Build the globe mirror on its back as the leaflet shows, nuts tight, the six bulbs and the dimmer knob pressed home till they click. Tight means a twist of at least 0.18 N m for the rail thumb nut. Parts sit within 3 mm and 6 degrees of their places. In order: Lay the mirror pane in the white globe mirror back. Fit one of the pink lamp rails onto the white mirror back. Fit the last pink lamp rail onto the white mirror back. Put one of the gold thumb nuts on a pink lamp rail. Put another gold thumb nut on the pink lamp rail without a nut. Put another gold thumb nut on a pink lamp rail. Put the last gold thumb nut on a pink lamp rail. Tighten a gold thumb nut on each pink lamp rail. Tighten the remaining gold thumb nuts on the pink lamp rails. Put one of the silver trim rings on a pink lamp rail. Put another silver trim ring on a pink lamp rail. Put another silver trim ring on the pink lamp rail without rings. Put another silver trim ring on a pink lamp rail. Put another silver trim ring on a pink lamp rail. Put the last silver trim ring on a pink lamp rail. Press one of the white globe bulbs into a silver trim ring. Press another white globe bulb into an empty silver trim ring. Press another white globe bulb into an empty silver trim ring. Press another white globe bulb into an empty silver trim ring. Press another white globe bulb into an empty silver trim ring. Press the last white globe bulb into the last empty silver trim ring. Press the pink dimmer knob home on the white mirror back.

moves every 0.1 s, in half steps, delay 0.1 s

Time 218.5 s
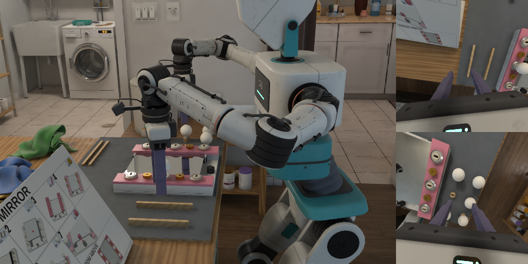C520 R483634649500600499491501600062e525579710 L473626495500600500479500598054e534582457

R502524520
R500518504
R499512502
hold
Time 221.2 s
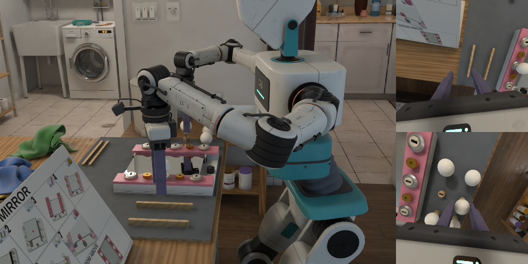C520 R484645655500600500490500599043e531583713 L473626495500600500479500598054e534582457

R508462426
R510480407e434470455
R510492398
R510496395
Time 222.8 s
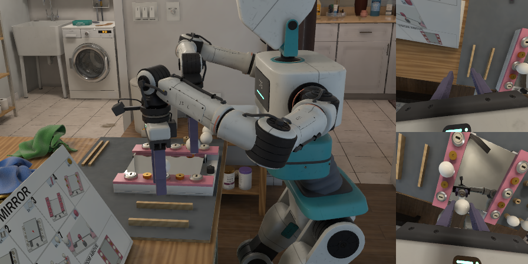C520 R493633570500600501490499600043e489567644 L473626495500600500479500598054e534582457

R507514423
R504522454
R499524481
R498518496
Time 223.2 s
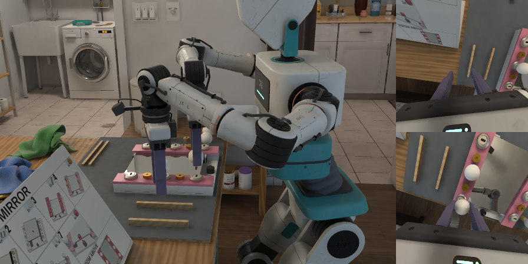C520 R495636553500600501490499599043e490568628 L473626495500600500479500598054e534582457

R500510500
hold
hold
R499500502
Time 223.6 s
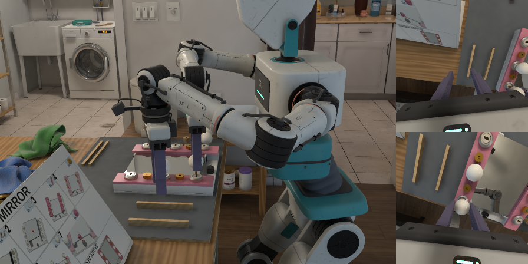C520 R495638553500600500490500599043e490570628 L473626495500600500479500598054e534582457

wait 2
R500502500
R500506500
R500508500
R500510500
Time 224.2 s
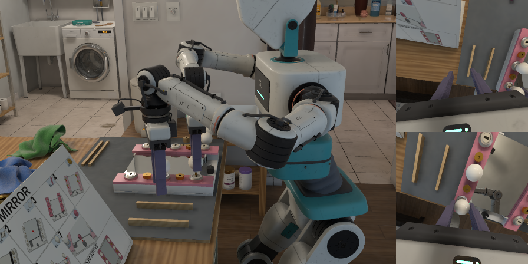C520 R495639553500600500490500599043e490570628 L473626495500600500479500598054e534582457

R500510500
R500510500
R500512500
R500512500
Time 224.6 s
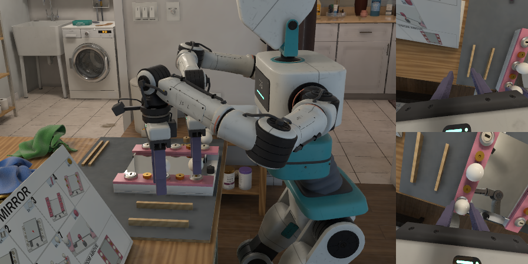C520 R495641553500600500490500599043e490571628 L473626495500600500479500598054e534582457

R500510500
R499510502
R499514502
R499518502
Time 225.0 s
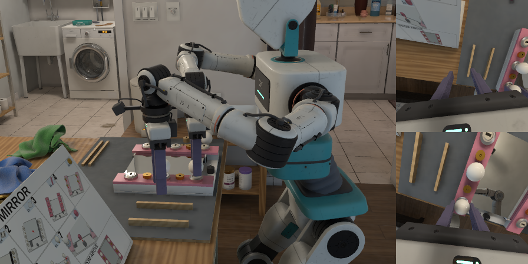C520 R495642553500600500490500599043e490572628 L473625495500600500479500598054e534582457

R499522502
R499526502
R499530502
R499532502
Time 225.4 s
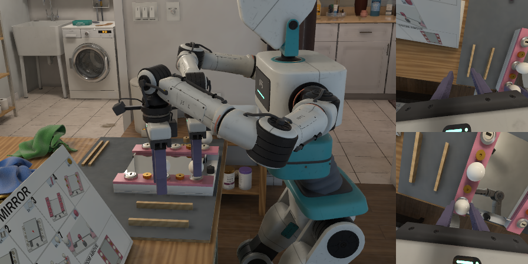C520 R495643553499600500490500599043e490572627 L474625495499600500479500598054e534582457

R499534502
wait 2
R499524502
R499516502
R499508502
R499504502500500500514
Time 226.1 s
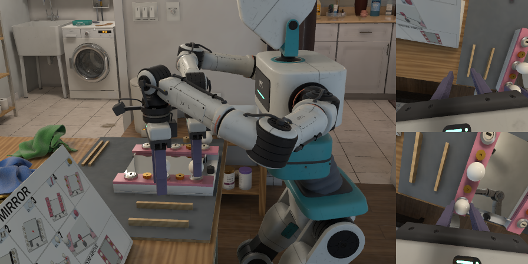C520 R495643553500600500490500599043e490572628 L473626495500600500479500598054e534582457

R499502502
hold
hold
hold
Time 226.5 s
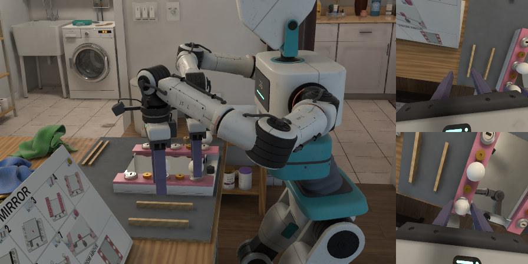C520 R495643553500600500490500600057e490572628 L473626495500600500479500598054e534582457

hold
R500484500
R499466502
R497444505
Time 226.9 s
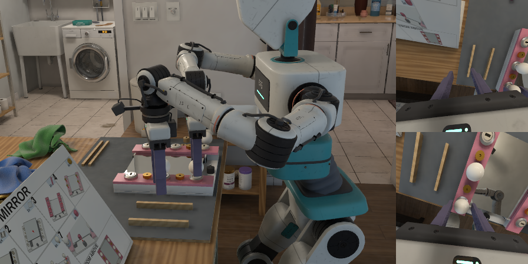C520 R495641553500600500490500599057e490572628 L473626495500600500479500598054e534582457

R496432514501500498505e509458512
R488444541e503468539
R480468571500502500500
R471490594500506500500
